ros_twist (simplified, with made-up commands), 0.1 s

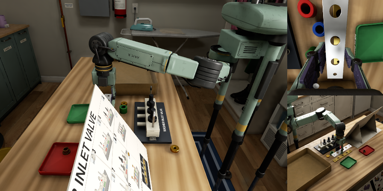R 762 195 951, 0 0 -100, 100 0 0, 41. Base. Camera 638 844 1383, -4 -85 -52, -100 2 4

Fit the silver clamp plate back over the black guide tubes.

twist: {linear: {x: -0.176, y: 0.002, z: 0.137}, angular: {x: 0.07, y: 0.02, z: 0.00}}
gripper: {position: 0.035}
cmd_vel: {linear: {x: 0.000, y: 0.000}, angular: {z: 0.00}}
